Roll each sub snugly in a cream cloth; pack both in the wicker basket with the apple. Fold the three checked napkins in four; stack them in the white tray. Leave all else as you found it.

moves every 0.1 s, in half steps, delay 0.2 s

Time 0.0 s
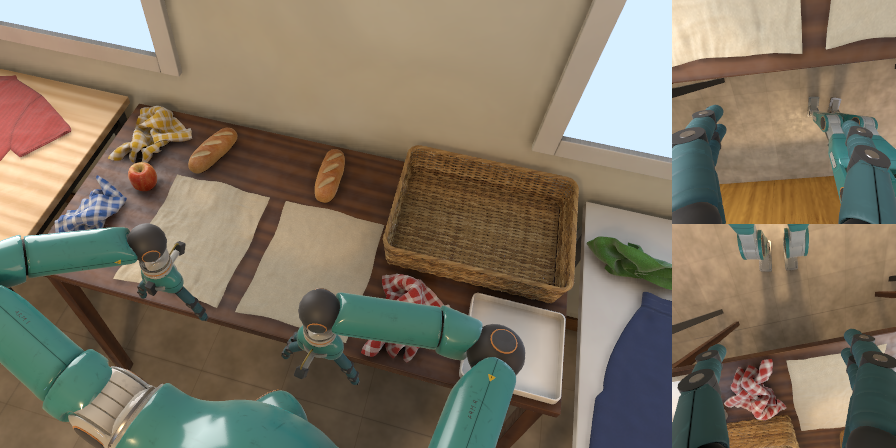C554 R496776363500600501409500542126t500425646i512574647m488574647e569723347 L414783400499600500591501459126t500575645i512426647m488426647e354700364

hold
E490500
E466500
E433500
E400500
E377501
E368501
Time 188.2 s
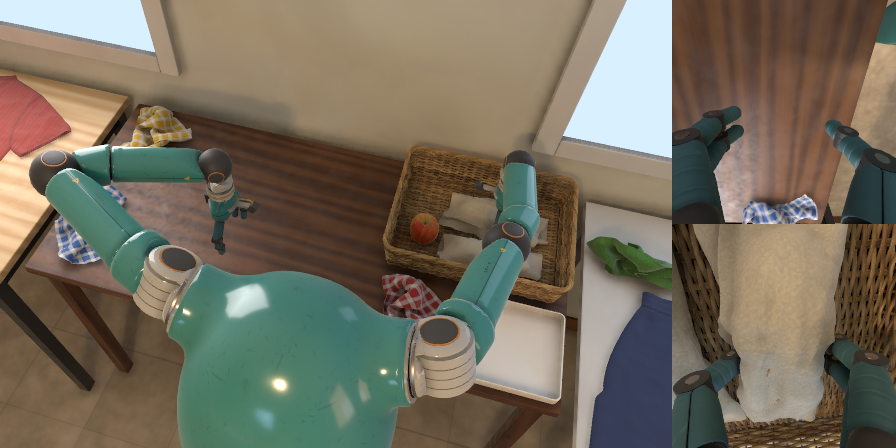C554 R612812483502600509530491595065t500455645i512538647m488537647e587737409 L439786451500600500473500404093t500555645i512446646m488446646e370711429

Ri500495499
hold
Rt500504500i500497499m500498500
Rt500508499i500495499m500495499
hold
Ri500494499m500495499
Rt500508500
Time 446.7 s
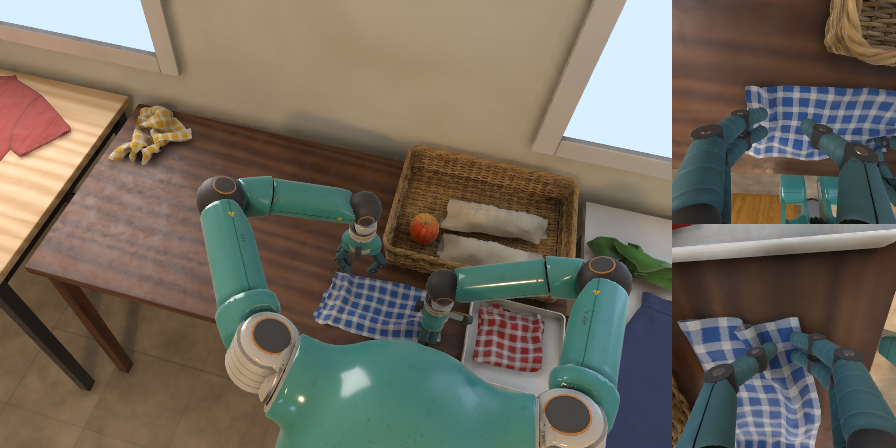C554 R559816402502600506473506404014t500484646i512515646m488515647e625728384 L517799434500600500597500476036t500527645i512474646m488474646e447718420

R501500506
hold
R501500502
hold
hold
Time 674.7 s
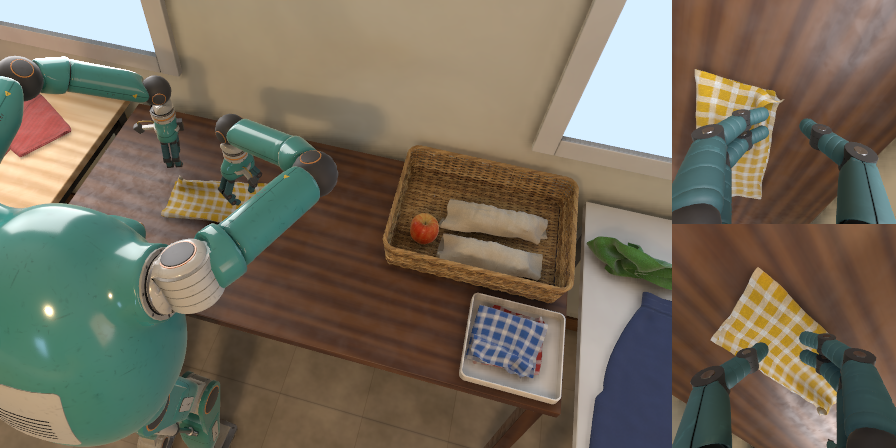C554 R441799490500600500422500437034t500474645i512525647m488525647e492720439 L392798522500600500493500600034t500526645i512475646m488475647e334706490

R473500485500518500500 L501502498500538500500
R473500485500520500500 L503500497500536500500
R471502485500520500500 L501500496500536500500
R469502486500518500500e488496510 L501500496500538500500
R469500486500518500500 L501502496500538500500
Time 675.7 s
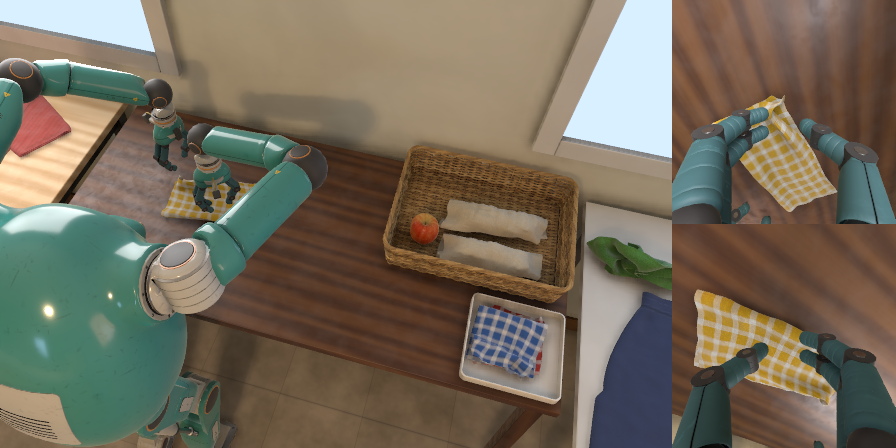C554 R426799483500600500405500468034t500474645i512525647m488525647e486721443 L393799520500600500560500580034t500526645i512475646m488475647e334707490

R469502492500516500500 L503502495500536500500
R469502492501516502500 L503504495500538500500
R469502492501516502500 L502504493500538500500
R467504493500516500500 L502504493500538500500
R465504495500516500500 L502504491500538500500
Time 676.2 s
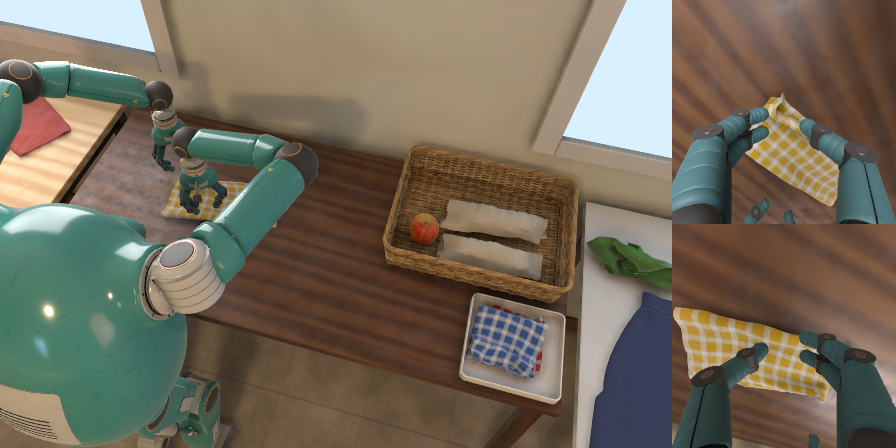C554 R418799481500600500402500482034t500474645i512525647m488525647e481722446 L394799518500600500582500558034t500526645i512475646m488475647e333708490

R464506498500516500500 L504506491500538500500
R462506498500516500500 L504506491500538500500
R459508501500514500500e465504516 L503508489500538500500
R456510506500514500500 L502510487500536500500
R451518512500516500500 L506518484500534500500
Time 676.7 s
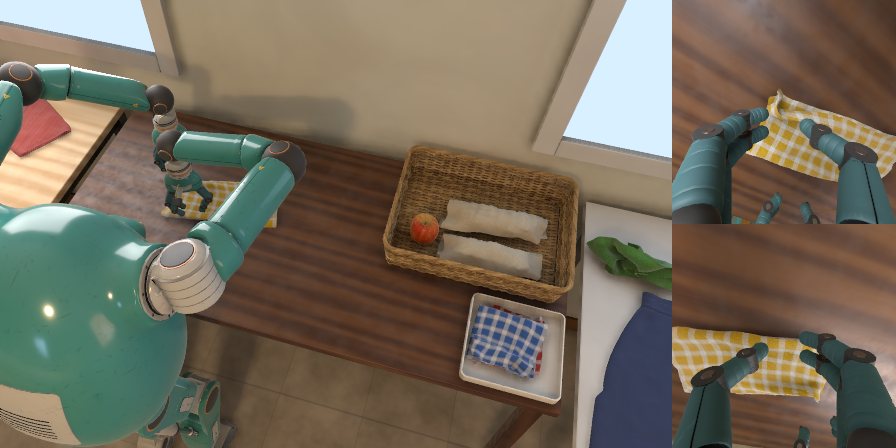C554 R408801479500600500400500498034t500474645i512525647m488525647e475725450 L394801516500600500598500522034t500526645i512475646m488475647e332710490

R449528512500514500500 L505528482500532500500
R454534513500510500500 L505536482500526500500
R462532511500508500500 L504534484500518500500
R479522506 L503522489500510500500
L501508496
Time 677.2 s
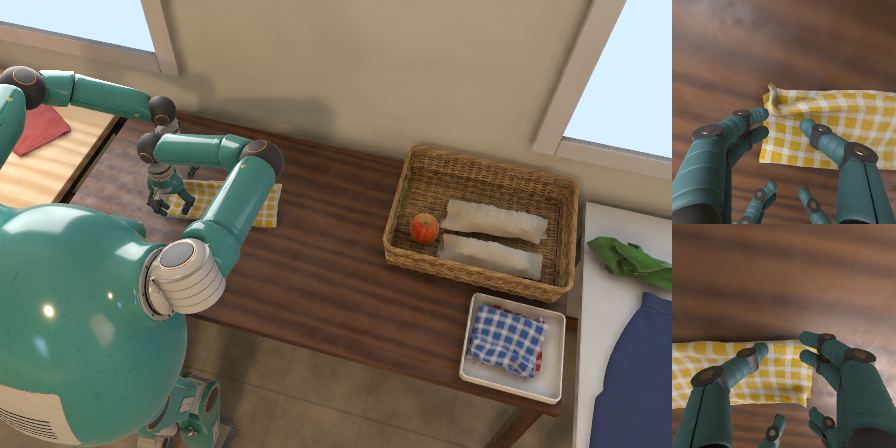C554 R397806482500600500400500510034t500474645i512525647m488525647e462729454 L395806512500600501600500494034t500526645i512475646m488475647e333713490

R500500500
hold
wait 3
R499500502
hold
hold
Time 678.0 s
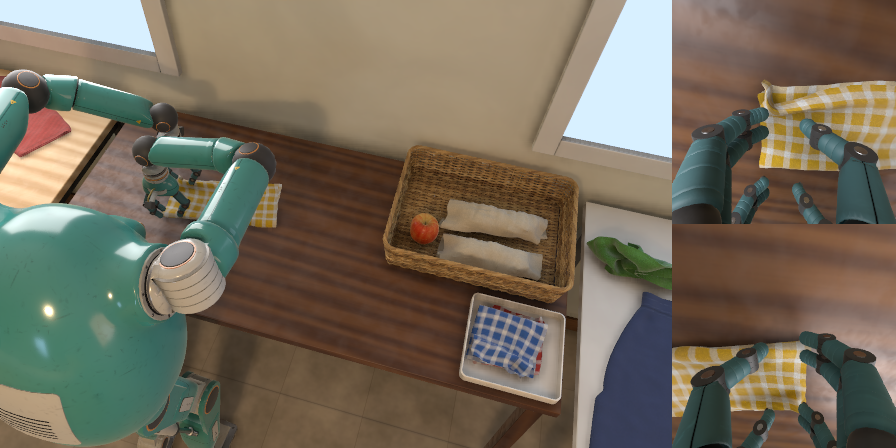C554 R393809483500600500401500513034t500474645i512525647m488525647e459731455 L396809510500600500599500487034t500526645i512475646m488475647e334715490

hold
R500502500 L504502499
R502504499 L506506498
R502506499 L508512498
R502508501 L508516500
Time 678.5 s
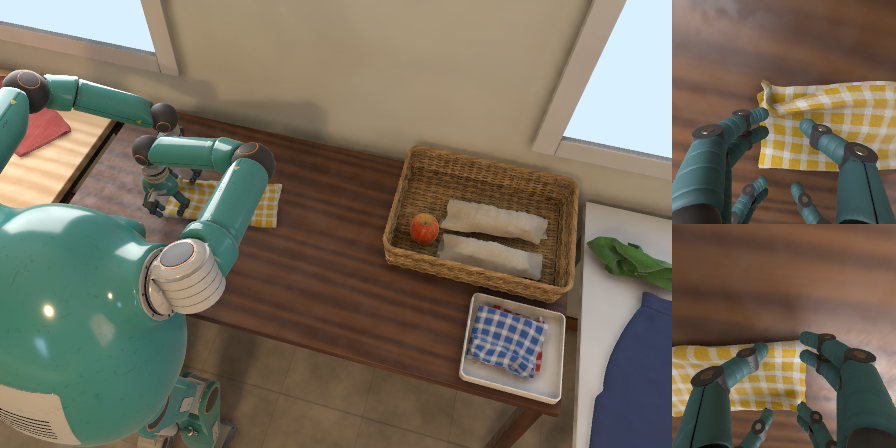C554 R392809483500600500401500513034t500474645i512525647m488525647e459732455 L396810510500600501599500487034t500526645i512475646m488475647e334715490

R501510504 L507518504
R502510508 L506516507
R501508510 L503512510
R501508512 L501510512
R502510514 L498506515
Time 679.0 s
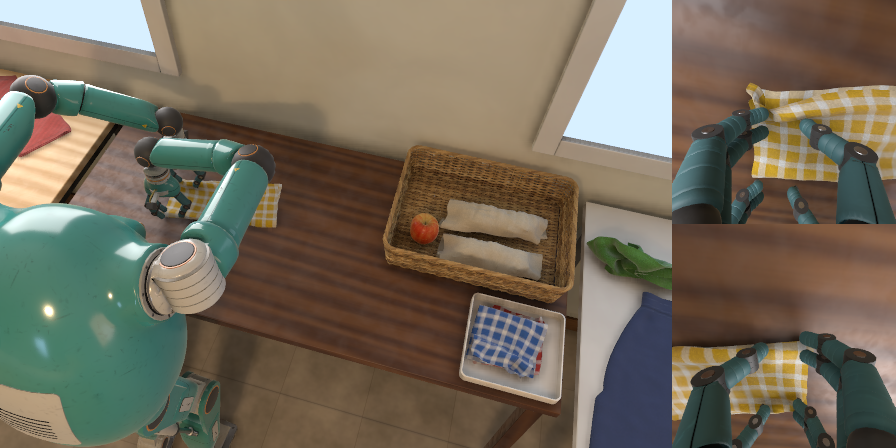C554 R393812484500600500401500513034t500474645i512525647m488525647e458733455 L398814511500600500599500487034t500526645i512475646m488475647e337718490

R501510516 L496504516
R500508515 L496502516
R499506511 L497502511
R500502506 L498502507
hold
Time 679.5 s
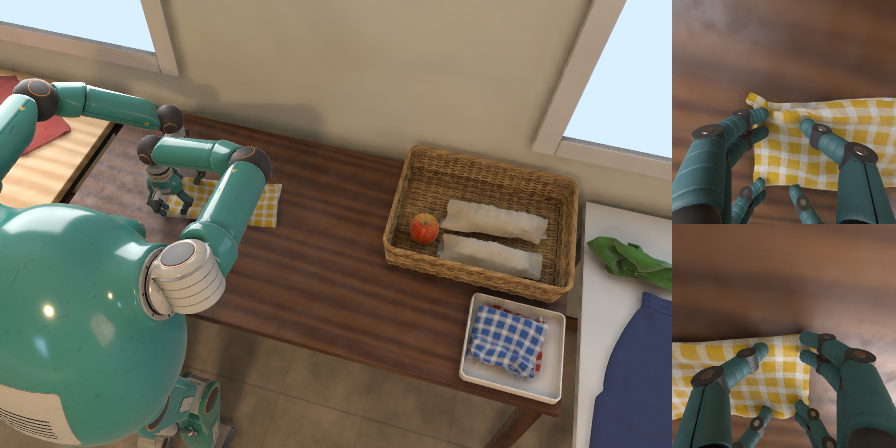C554 R393814488500600500401500513034t500474645i512525647m488525647e457734455 L397815515500600500599500487034t500526645i512475646m488475647e337721490

hold
R500500500
hold
R498506501 L501502502
R498510501 L501506502
R500510500 L500508500
R501508502 L500508500
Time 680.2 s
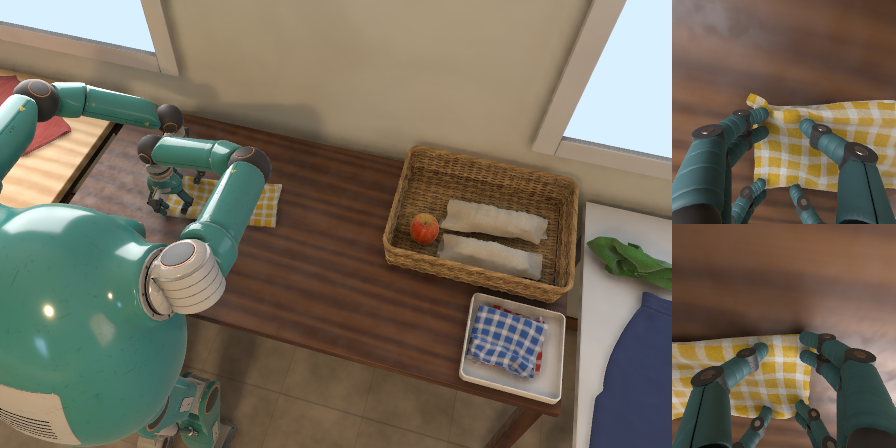C554 R393814488500600500401500513034t500474645i512525647m488525647e456735455 L397815516500600501599500487034t500526645i512475646m488475647e337721490

R501506502 L500506500
R500504500 L500506500
Li500499501
R502504499500500500500 Lm500499500
Li500498501
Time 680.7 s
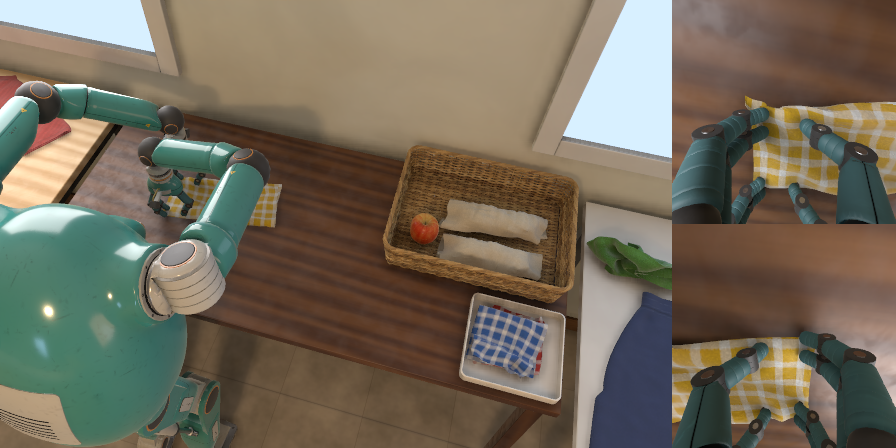C554 R393816489500600500401500513034t500474645i512525647m488525646e456736454 L397817516500600501599500487034t500526645i512476646m488475646e338722490

Li500498501
R500502500
R500496500 L500498500e502492499
R502492501 L500492500i500498501
R502492506 L499494504
